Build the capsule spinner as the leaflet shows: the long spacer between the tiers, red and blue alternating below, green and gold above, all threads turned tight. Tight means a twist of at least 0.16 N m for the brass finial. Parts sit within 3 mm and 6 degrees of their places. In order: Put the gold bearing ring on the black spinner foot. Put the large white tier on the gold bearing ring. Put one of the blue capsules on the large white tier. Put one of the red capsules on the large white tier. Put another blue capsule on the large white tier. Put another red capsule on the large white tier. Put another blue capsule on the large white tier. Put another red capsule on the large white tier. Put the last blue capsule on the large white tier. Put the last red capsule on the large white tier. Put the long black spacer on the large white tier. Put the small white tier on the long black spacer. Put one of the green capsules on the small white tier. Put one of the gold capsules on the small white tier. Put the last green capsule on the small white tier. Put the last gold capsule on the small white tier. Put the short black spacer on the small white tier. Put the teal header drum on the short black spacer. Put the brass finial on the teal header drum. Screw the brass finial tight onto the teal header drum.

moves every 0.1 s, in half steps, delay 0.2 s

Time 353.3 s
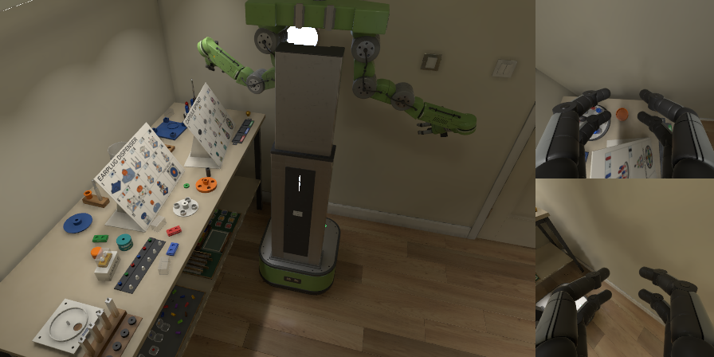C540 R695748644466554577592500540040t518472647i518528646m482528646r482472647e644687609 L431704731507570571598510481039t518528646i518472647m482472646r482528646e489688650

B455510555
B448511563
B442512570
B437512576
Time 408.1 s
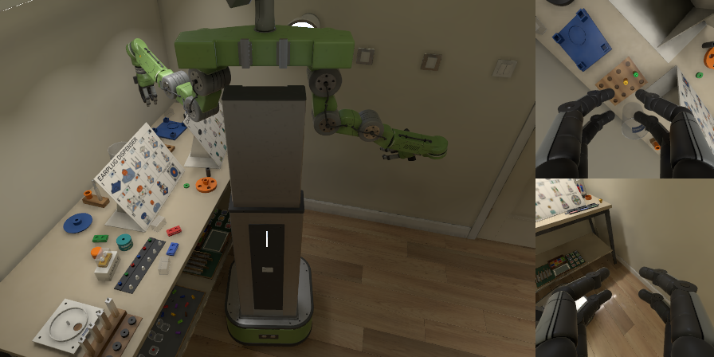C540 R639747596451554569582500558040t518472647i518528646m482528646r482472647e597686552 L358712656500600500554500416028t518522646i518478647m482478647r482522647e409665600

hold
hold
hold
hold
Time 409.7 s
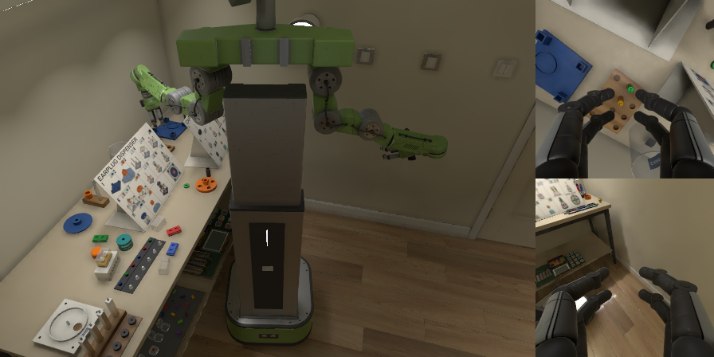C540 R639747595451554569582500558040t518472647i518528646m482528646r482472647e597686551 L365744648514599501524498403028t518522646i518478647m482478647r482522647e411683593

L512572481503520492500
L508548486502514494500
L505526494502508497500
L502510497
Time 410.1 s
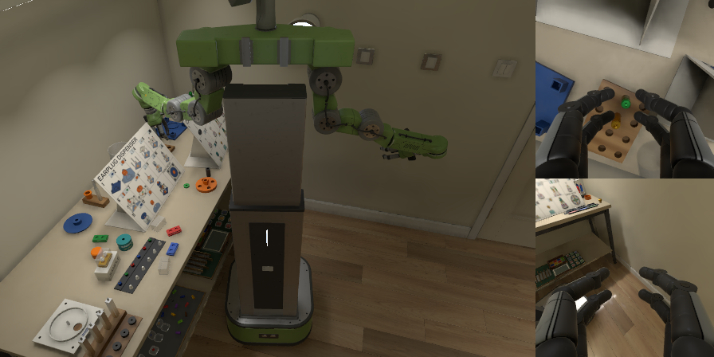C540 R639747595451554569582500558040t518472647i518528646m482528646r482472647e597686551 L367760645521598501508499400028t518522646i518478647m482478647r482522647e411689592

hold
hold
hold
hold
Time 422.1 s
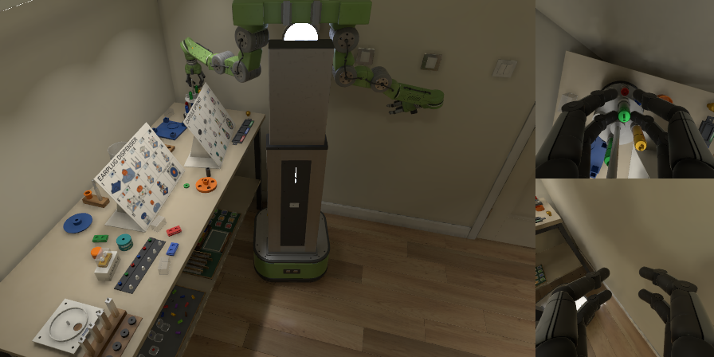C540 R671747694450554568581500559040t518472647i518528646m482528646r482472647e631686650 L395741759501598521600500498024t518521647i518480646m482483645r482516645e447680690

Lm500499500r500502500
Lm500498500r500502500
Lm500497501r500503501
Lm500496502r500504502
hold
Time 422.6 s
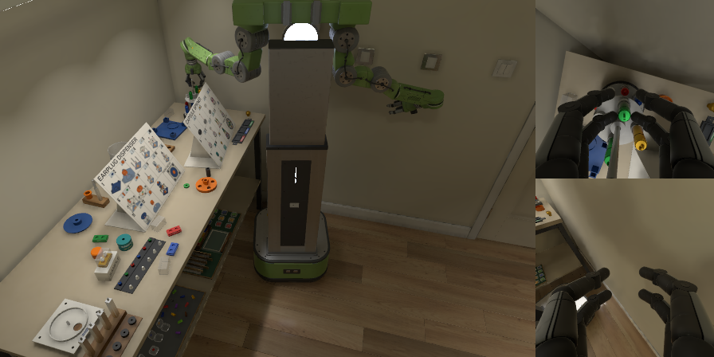C540 R671747694450554568581500559040t518472647i518528646m482528646r482472647e631686650 L395741759500598521600500498027t518522647i518479646m482482645r482518645e447680690

hold
L498492496
L499482494
L499460492
L496442489500498500500
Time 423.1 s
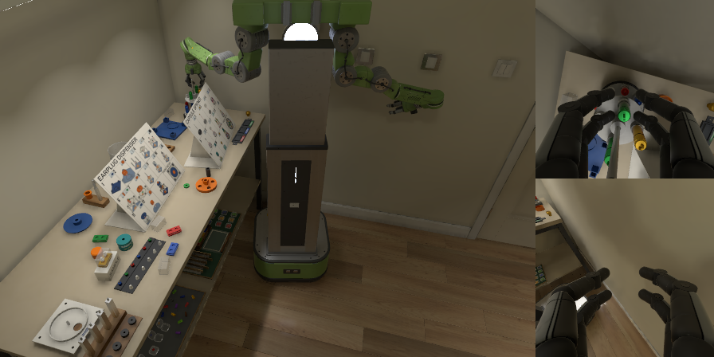C540 R671747694450554568581500559040t518472647i518528646m482528646r482472647e631686650 L395740759500598521600500498027t518522647i518479646m482478646r482521647e447679690

L483428489498494499500
L468422492497490497500
L449420500497484497500
L439428499497480497500e454444525
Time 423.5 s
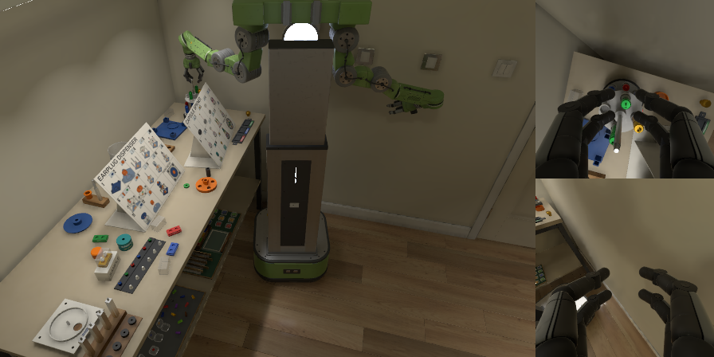C540 R671747693450554568581500559040t518472647i518528646m482528646r482472647e631686650 L393728757500598520600500500027t518522647i518479646m482478647r482521647e445673690

L442454479494480498500e461462510
L451484453494480498500
L461512427496480499500
L468532412496482499500
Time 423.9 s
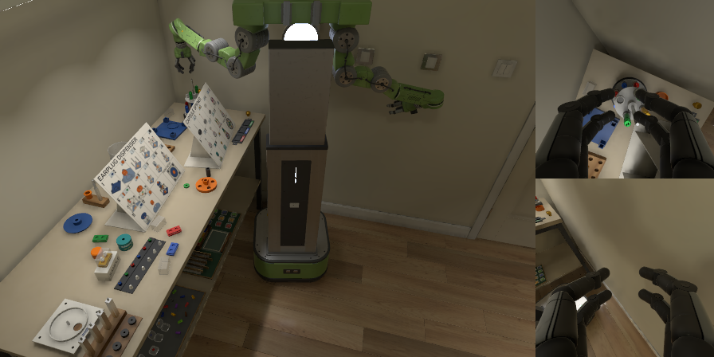C540 R671747694450554568581500559040t518472647i518528646m482528646r482472647e631686650 L381716755499599517599498514027t518522647i518479646m482478647r482521647e438664692

L471540405496482499500
L473542406496482499500
L473544406496482499500
L472544408497482497500
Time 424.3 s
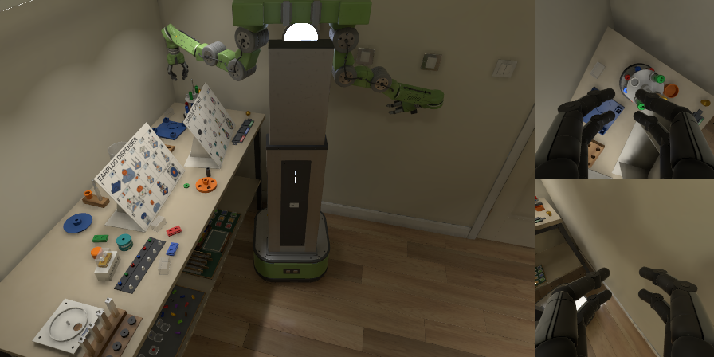C540 R671747693450554568581500559040t518472647i518528646m482528646r482472647e631686650 L374722737498599514596498527027t518522647i518479646m482478647r482521647e438670683

L470542406495482496500
L471542405494482498500e496528463
L471542405496482499500
L471542405496482499500
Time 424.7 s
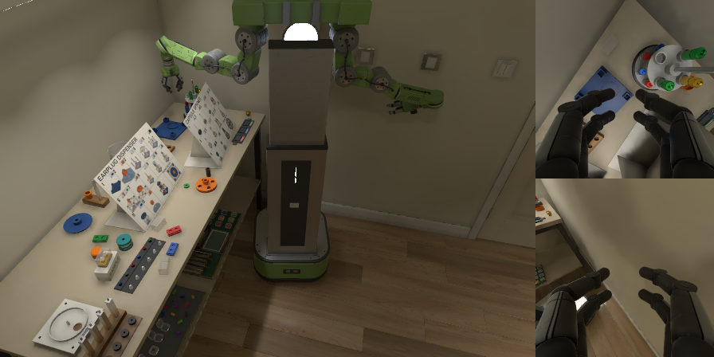C540 R671747694450554568581500559040t518472647i518528646m482528646r482472647e630686650 L368731718498599511592497539027t518522647i518479646m482478647r482521647e437675674

L471540405496482499500
L473544403494482498500
L471542405496482499500
L470542406496482499500
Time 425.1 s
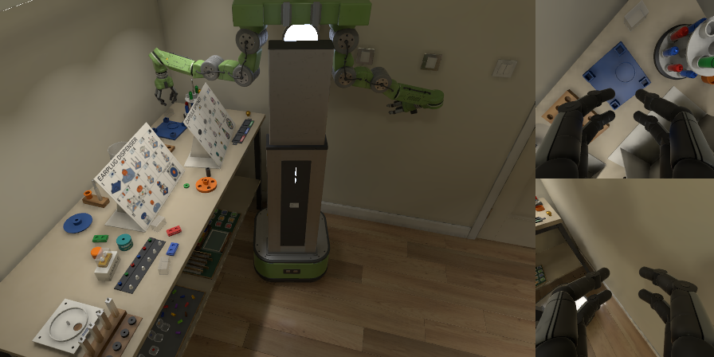C540 R671747693450554568581500559040t518472647i518528646m482528646r482472647e630687650 L363740698498600508586497551027t518522647i518479646m482478647r482521647e436679667

L470542406496480499500
L471542405496482499500
L471542405494482501500
L473542406493482499500
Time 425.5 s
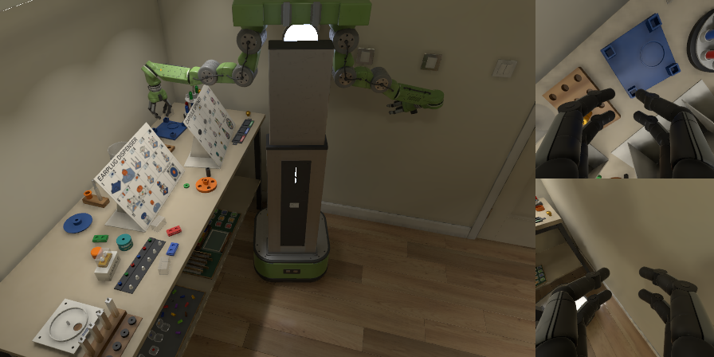C540 R671747693450554568581500559040t518472647i518528646m482528646r482472647e630687650 L357749679499600505578497562027t518522647i518478646m482478647r482521647e432681660

L473542409496482499500
L474538412496482499500
L480530430494486501500
L485520452496492502500
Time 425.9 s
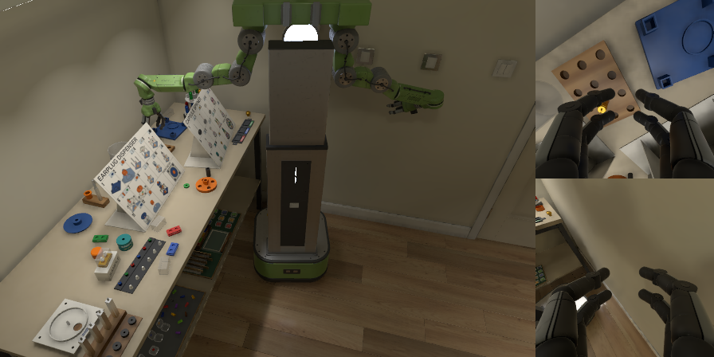C540 R671747693450554568581500559040t518472647i518528646m482528646r482472647e630687650 L351758659500600502569498572027t518522647i518478646m482478647r482521647e425682653

L493512474499496502500
hold
L500500497
L500498500
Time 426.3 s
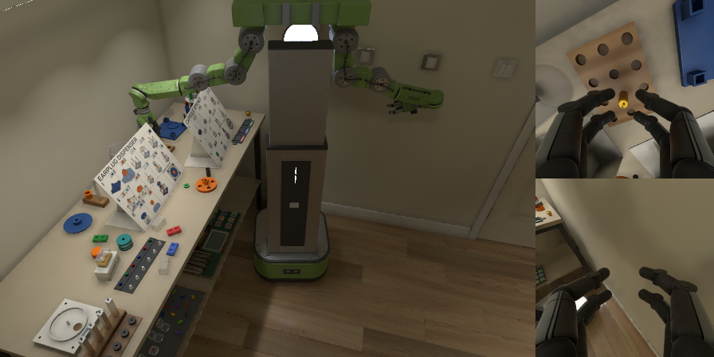C540 R671747693450554568581500559040t518472647i518528646m482528646r482472647e630687650 L348763650501600501565499576027t518522647i518478646m482478647r482521647e423681650

hold
hold
hold
hold
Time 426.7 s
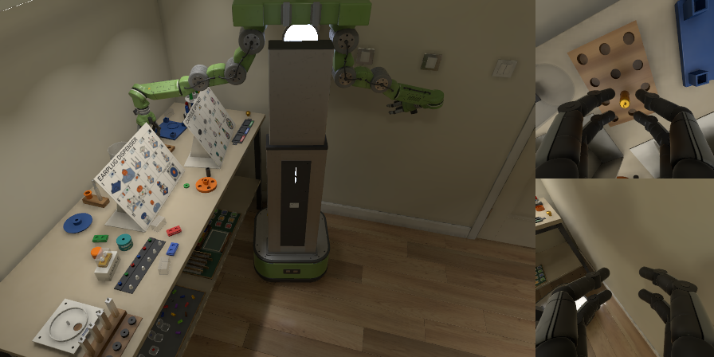C540 R671747693450554568581500559040t518472647i518528646m482528646r482472647e630687650 L348762650500600500565500576027t518522647i518478646m482478647r482521647e423681650

L502500501
hold
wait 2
L500504500e494488501
L500512500
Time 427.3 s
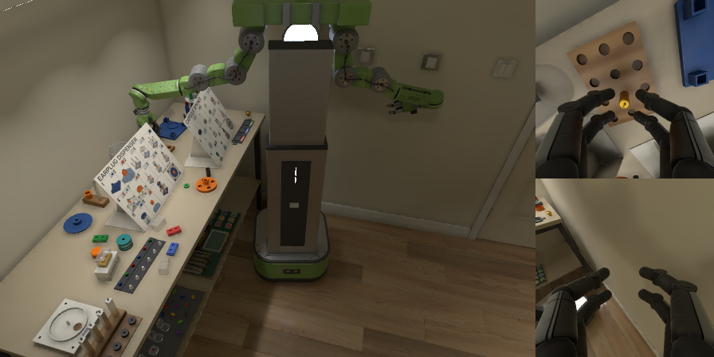C540 R671747693450554568581500559040t518472647i518528646m482528646r482472647e630687650 L348763650500600500565500576027t518522647i518478646m482478647r482521647e423681650

L499522502
L500532503
L499530502
L500528500
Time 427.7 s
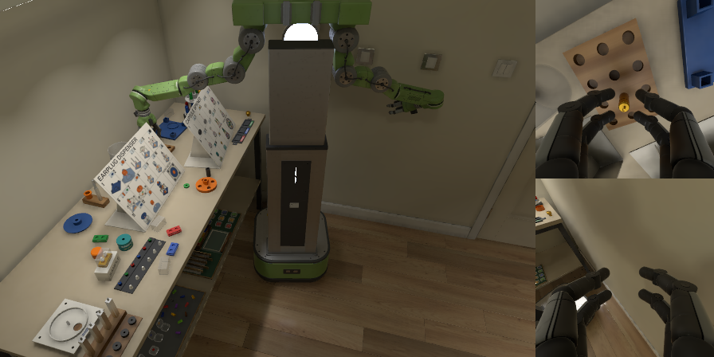C540 R671747693450554568581500559040t518472647i518528646m482528646r482472647e631686650 L348767651500600500565499576027t518522647i518478646m482478647r482521647e421681651

L500518500499500502500
L501512498
L500504500
hold
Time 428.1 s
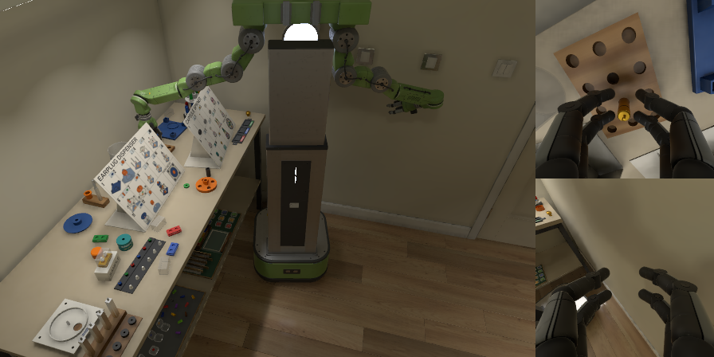C540 R671747693450554568581500559040t518472647i518528646m482528646r482472647e631686650 L348771651500600500565500576027t518522647i518478646m482478647r482521647e420682651

hold
Lt500495500i500504500m500505500r500495500
hold
Lt500495500i500504500m500505500r500495500
Lt500499500i500501500m500502500
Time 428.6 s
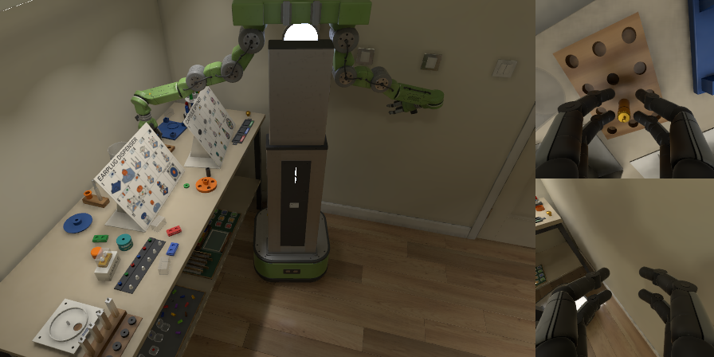C540 R671747693450554568581500559040t518472647i518528646m482528646r482472647e630686650 L348772651500600500565500576024t518520647i518480646m482480647r482520647e420682651

Lt500494498i500509497m500509497r500491497
Lt500488496i500517494m500517493r500482493
Lt500486494i500521491m500522490r500478490
Lt500491496i500513494m500519492r500481491
